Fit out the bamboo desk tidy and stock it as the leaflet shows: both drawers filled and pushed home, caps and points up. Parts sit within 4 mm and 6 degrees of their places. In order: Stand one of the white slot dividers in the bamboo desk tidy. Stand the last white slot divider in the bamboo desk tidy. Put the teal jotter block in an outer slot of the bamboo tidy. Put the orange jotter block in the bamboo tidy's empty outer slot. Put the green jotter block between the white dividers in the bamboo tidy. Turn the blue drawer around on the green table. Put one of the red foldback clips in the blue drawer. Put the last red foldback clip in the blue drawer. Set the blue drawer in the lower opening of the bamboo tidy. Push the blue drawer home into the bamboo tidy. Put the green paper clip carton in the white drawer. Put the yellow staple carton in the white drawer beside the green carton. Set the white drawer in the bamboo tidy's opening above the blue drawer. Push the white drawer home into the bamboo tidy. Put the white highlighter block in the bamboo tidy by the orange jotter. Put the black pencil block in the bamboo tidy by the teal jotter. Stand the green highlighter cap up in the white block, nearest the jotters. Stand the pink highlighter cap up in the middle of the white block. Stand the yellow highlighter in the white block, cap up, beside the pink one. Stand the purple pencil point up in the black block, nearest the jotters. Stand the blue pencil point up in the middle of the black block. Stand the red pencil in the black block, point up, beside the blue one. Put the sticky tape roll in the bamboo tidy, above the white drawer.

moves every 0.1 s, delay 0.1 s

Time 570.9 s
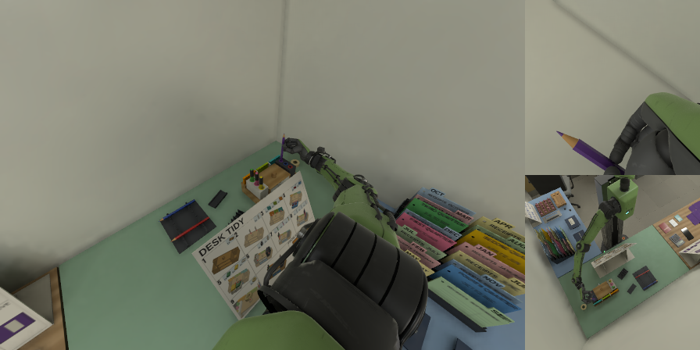C546 R518621421401499512512500599000t518535606i519555608m507544565r490542557e560595325 E451546

R500518500e500518500
R500523501e500521500
R500524501e499522500
R500520500500500500500e501521500
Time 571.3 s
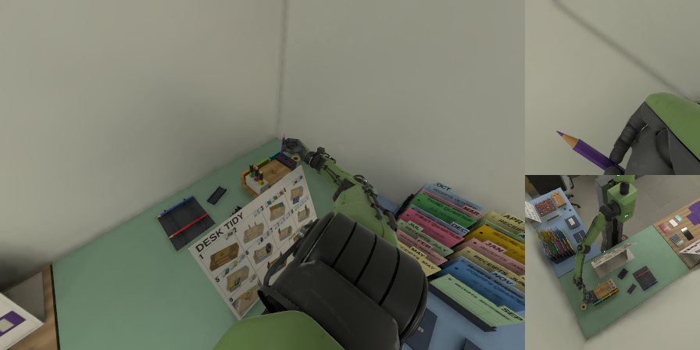C546 R518622421401499512512500599000t518535606i519555608m507544565r490542557e560594325 E451546

R500513500e501514500
hold
hold
hold
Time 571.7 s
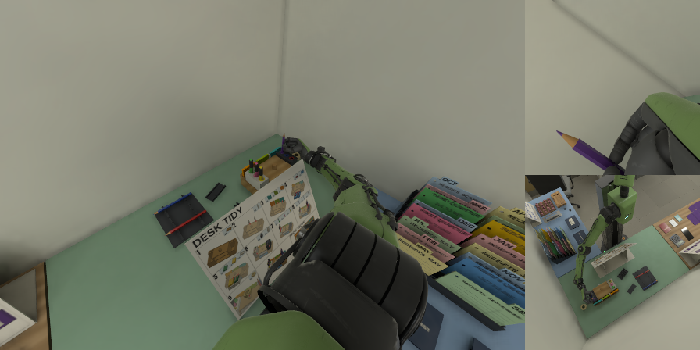C546 R518621421401499512512500599000t518535606i519555608m507544565r490542557e560595325 E451546

hold
Rt500503499
Rt500501500i501498499
Rt500499500i500501500
Rt500498500i500502500
